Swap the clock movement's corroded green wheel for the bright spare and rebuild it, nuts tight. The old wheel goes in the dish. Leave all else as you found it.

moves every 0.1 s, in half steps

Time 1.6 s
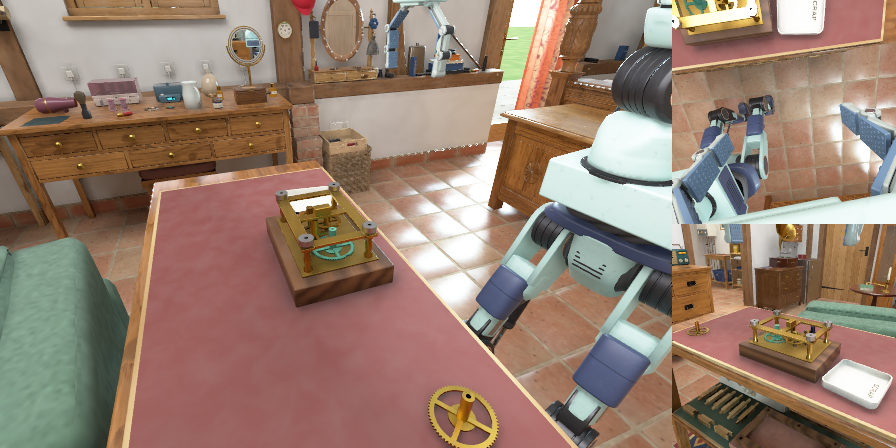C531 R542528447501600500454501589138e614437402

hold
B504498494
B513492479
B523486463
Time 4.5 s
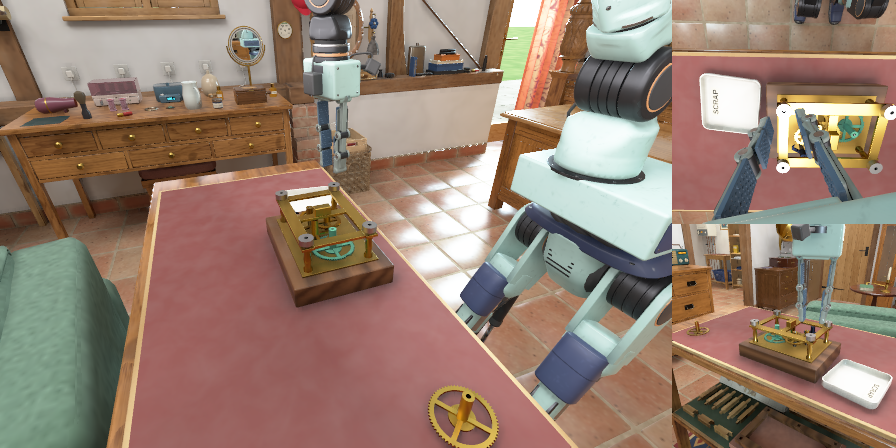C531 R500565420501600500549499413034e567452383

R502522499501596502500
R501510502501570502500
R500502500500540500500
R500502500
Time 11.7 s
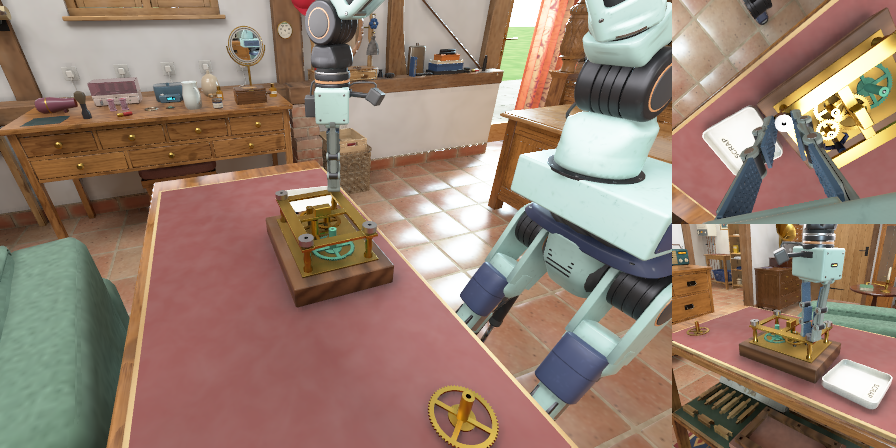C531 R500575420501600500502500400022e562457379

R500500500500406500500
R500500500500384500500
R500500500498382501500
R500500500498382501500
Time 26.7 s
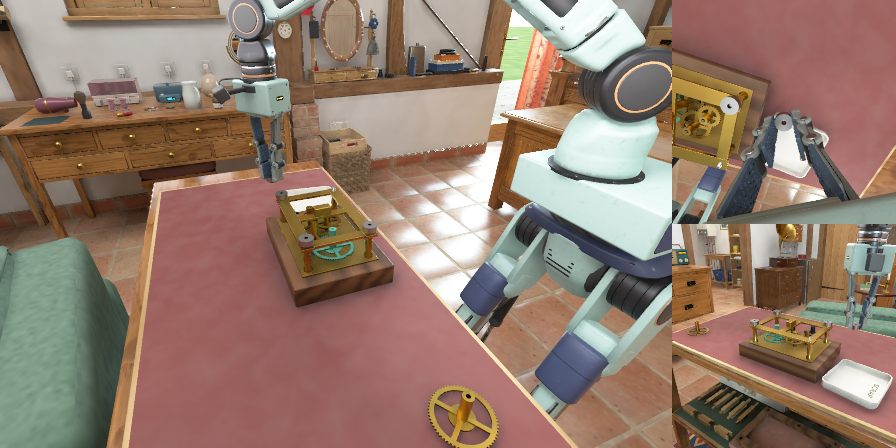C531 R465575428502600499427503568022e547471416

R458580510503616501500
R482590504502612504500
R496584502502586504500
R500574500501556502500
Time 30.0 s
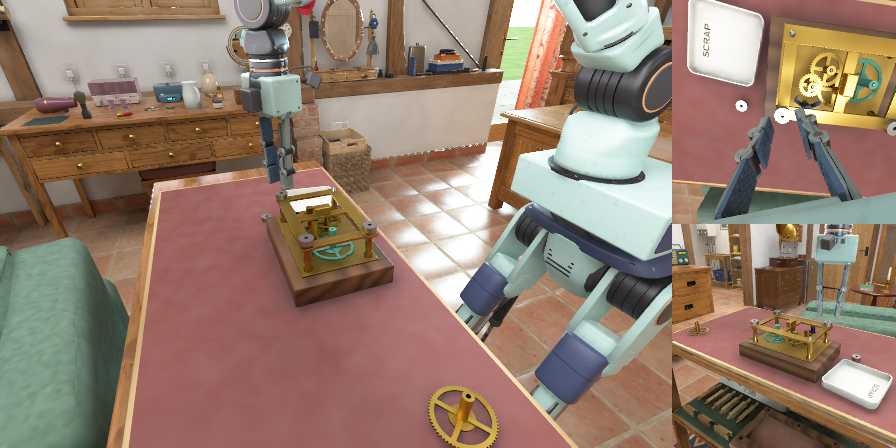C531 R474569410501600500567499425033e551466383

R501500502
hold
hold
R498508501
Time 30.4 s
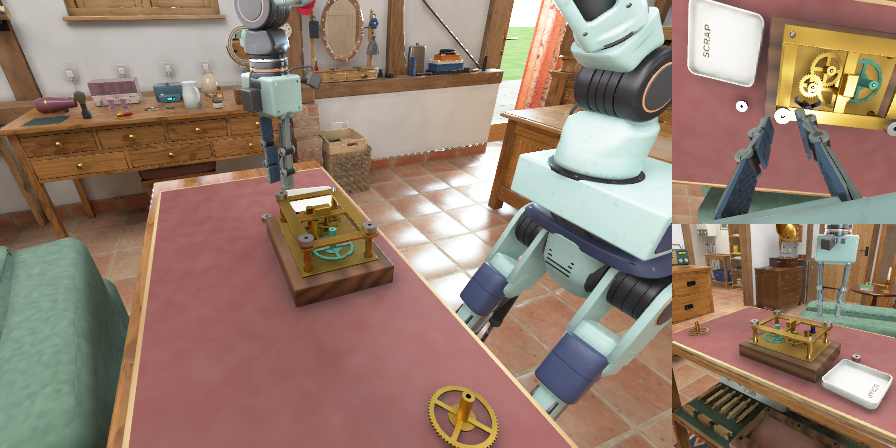C531 R474568410501600500567499426033e551466383

R499516503
R499524503
R499528503
R498524501
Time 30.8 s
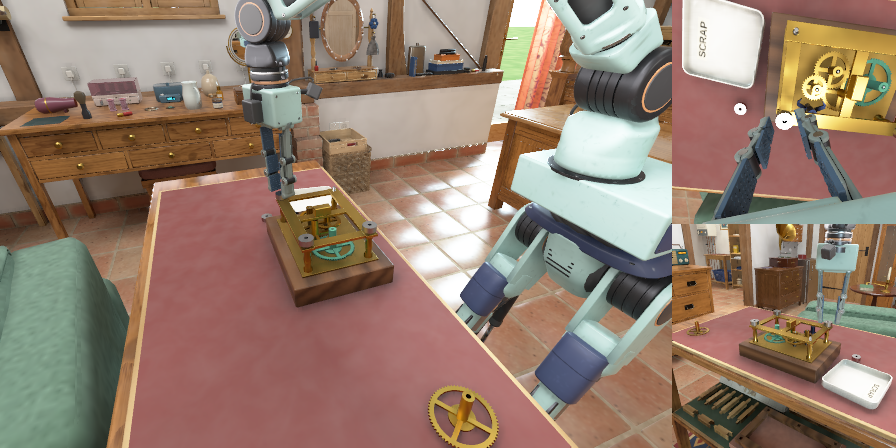C531 R474573411501600500567499426033e550468383

R500514500500500500481
hold
hold
hold
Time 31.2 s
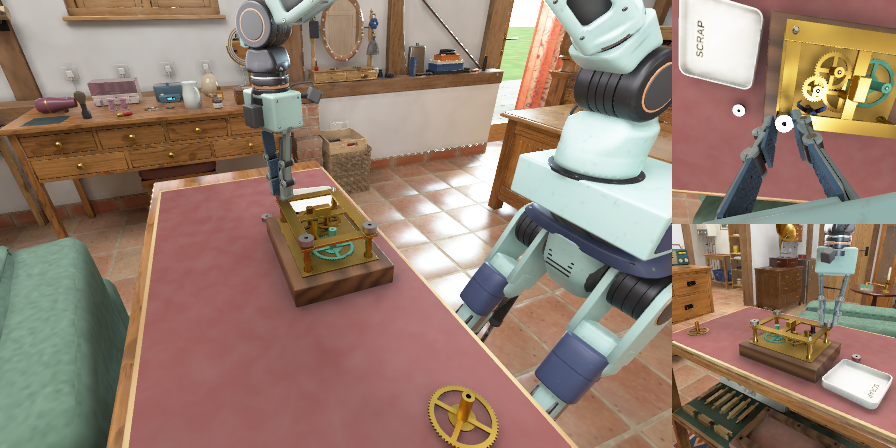C531 R474575411501600500567499426022e549469383

R498500501500492500500
R498500501501450502500
R498500501501406502500
R498500501500386500500
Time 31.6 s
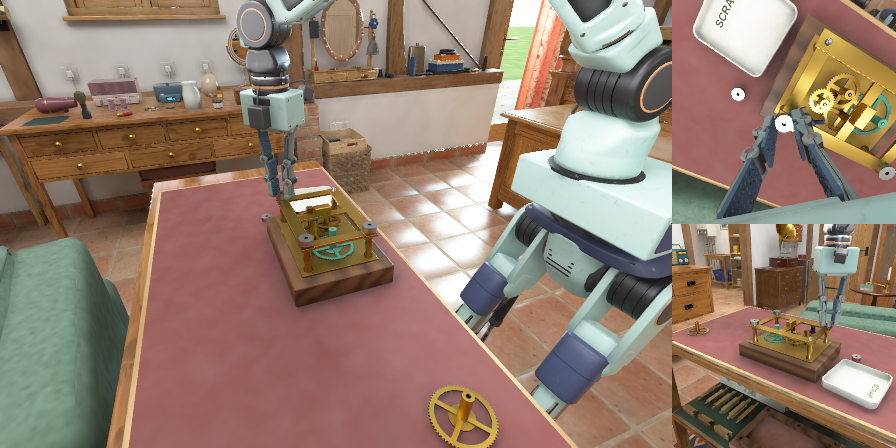C531 R474575411501600501594499465022e550468386

R500500500500382500500
R500500500498382501500
R500500500497382499500
R500498500500382500500
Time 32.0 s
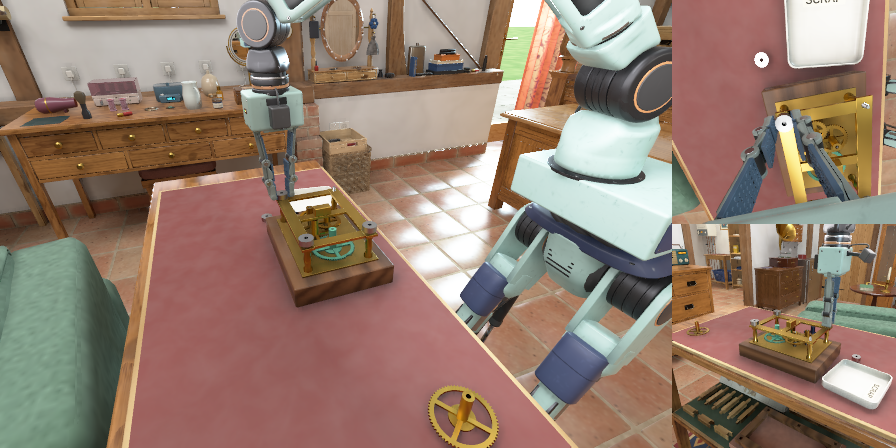C531 R474575411501600500586499551022e550465393

R500498500500382500500
R500498500500382500500
R500498500499382498500
R501498502499382498500
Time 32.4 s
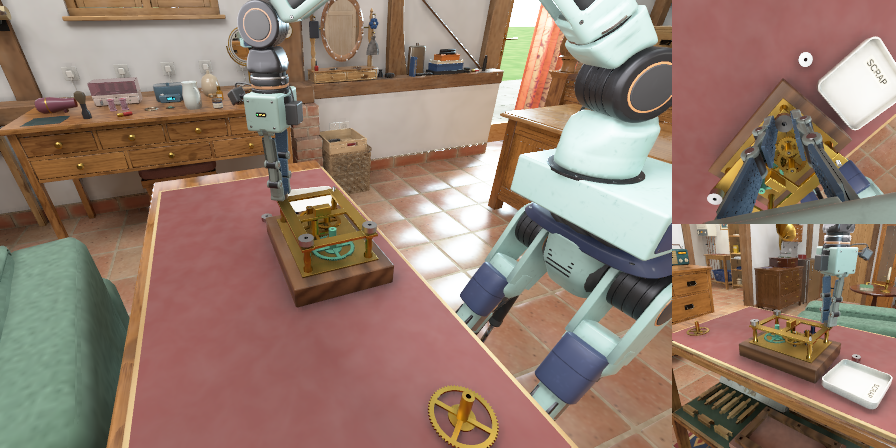C531 R474575411501600500515500599022e551464400

R501498502500382500500
R501498502500382500500
R501498502500382500500
R501498502500382500500
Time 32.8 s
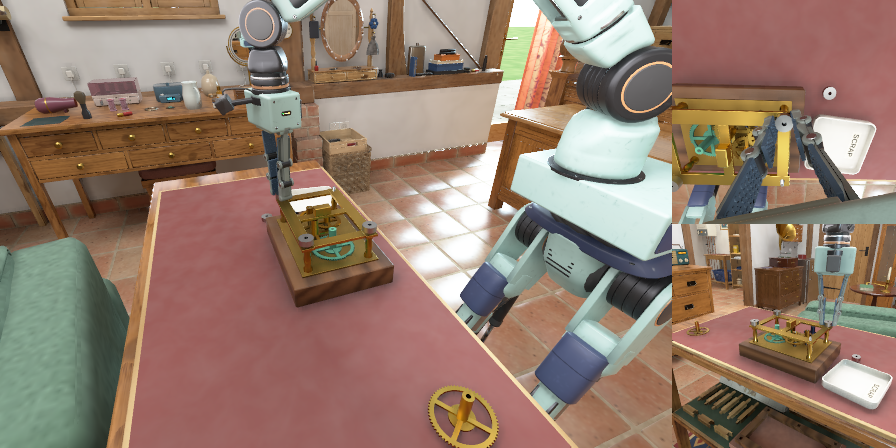C531 R474575410501600500431500573022e552464407

R501498502500384500500
R502500504500384500500
R502500504500380500500
R500500504502380499500
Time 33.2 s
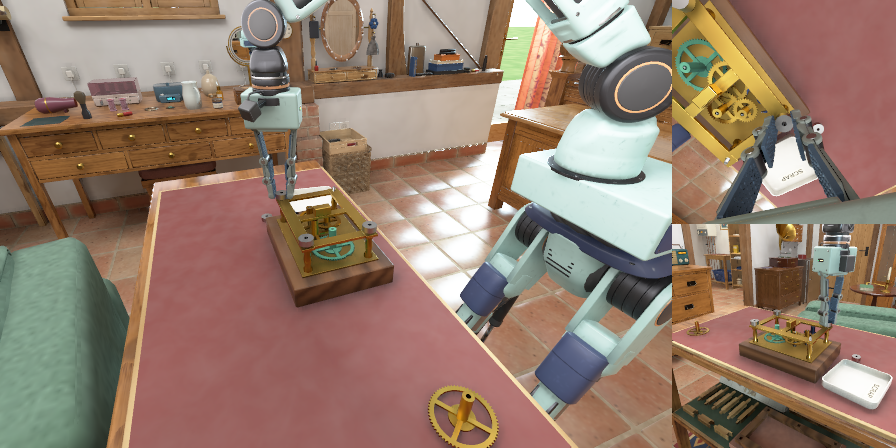C531 R474575410501600500400501492022e552464414

R500500504502386499500
R500500504500406500500
R500500504500430500511
R499500503500462500500
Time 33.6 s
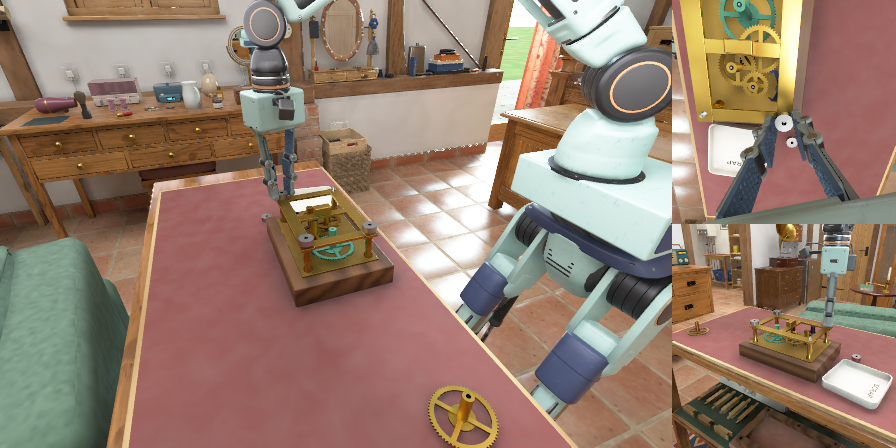C531 R474575410501600500422501437023e553466419

R499500503500488500500
hold
hold
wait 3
R501500497
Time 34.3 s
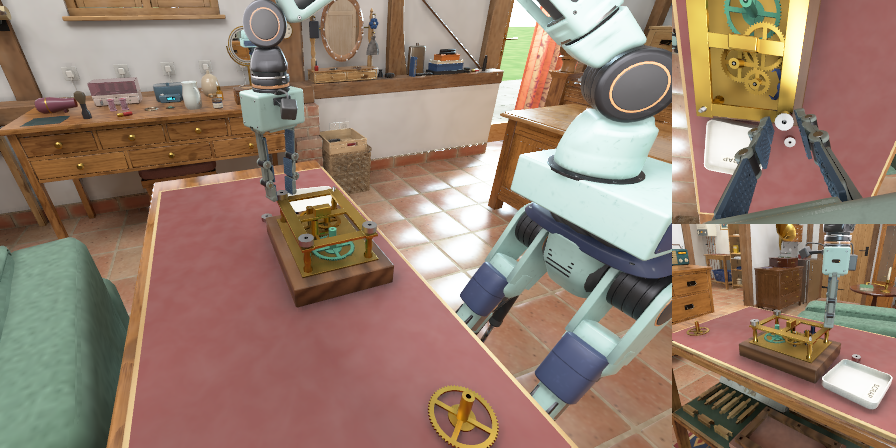C531 R474575411501600500426500433033e552466420

hold
hold
hold
R500500500500550500500
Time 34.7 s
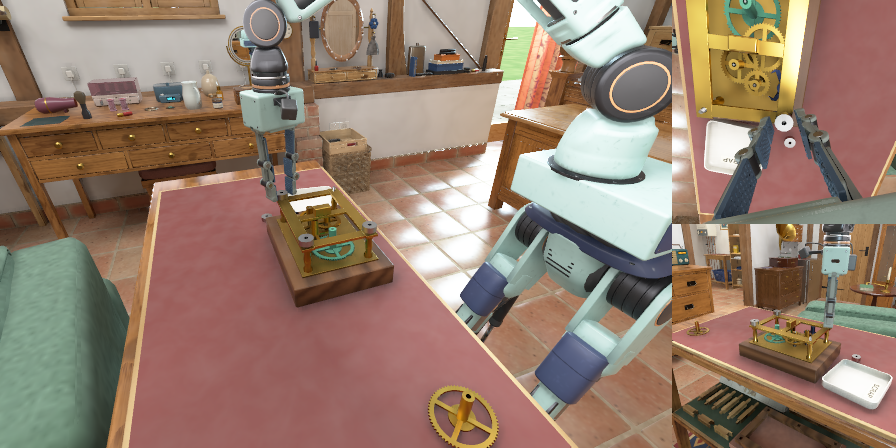C531 R474575410501600500426500433033e552466419

R500500500500600500500
R500500500500618500500
R498500501500618500500
R498500501500618500500
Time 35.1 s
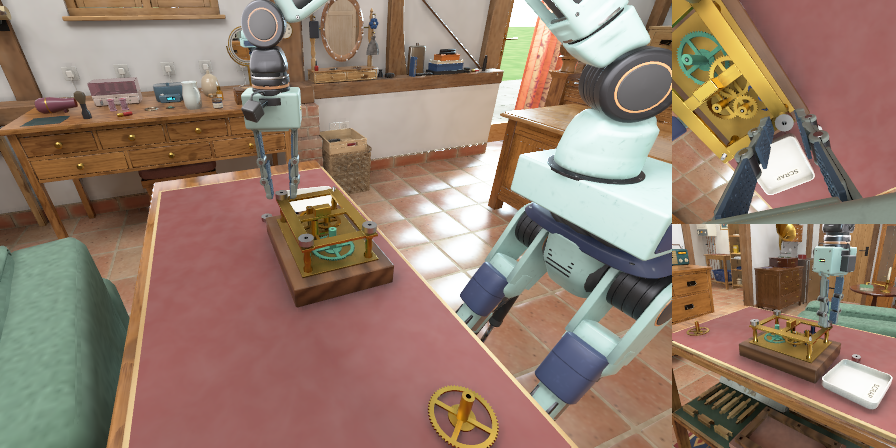C531 R474575410501600500400501508033e552464413

R500500500500616500500
R500498500500616500500
R500500500500618500500
R500500500500618500500
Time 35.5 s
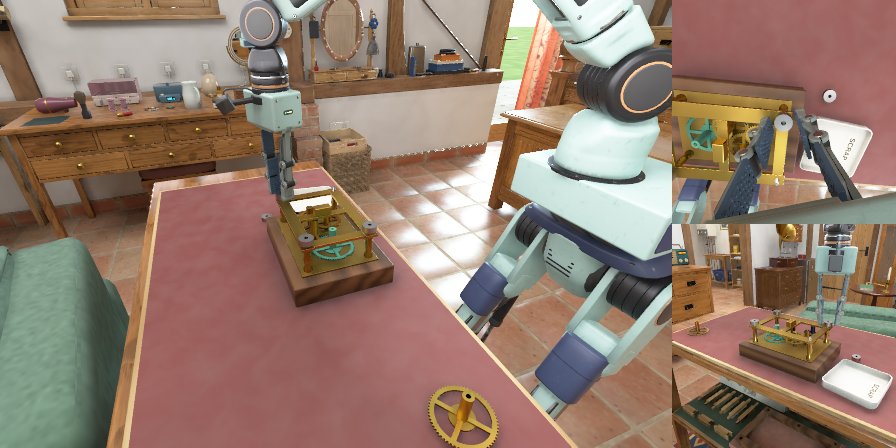C531 R474575411501600500434501576033e552464406

R500500500500618500500
R500500500500618500500
R500500500500618500500
R501500502500618500500
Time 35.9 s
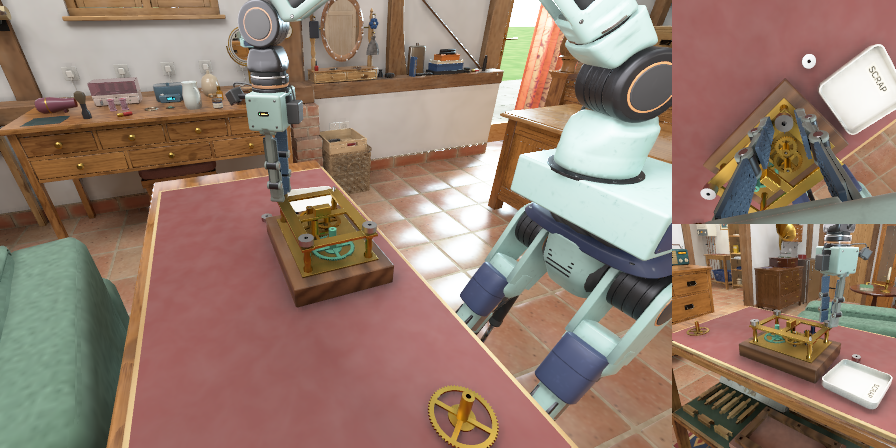C531 R474575411501600500529500596033e551464399

R501502502500618500500
R500502500500618500500
R500500500500618500500
R500500500500618500500
